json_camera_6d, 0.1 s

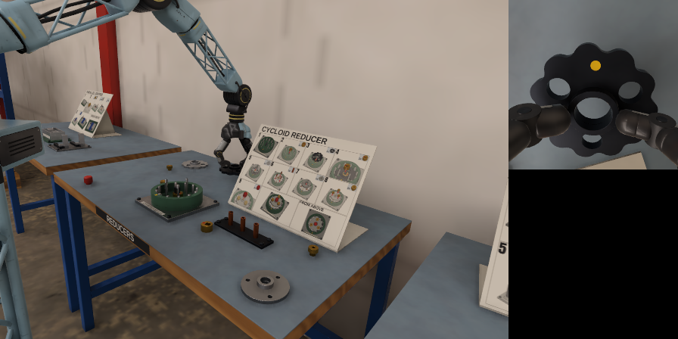R -78 -18 1266, -5 95 29, 91 -7 40, 38, tips 0 -32 159, 30 103 173, 0 30 161, -30 96 175. Camera 432, 5 -96 -29
{"arm": {"position": [-0.078, -0.018, 1.266], "rotation": [-0.401, -0.288, 0.869, 0.914, -0.072, 0.398], "gripper": 0.038, "thumb": [0.000, -0.032, 0.159], "index": [0.030, 0.103, 0.173], "middle": [0.000, 0.030, 0.161], "ring": [-0.030, 0.096, 0.175]}}

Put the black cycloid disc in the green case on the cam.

{"arm": {"position": [-0.110, -0.026, 1.217], "rotation": [-0.702, -0.245, 0.668, 0.709, -0.161, 0.686], "gripper": 0.024, "thumb": [0.000, -0.013, 0.149], "index": [0.030, 0.108, 0.170], "middle": [0.000, 0.001, 0.145], "ring": [-0.030, 0.095, 0.175]}}
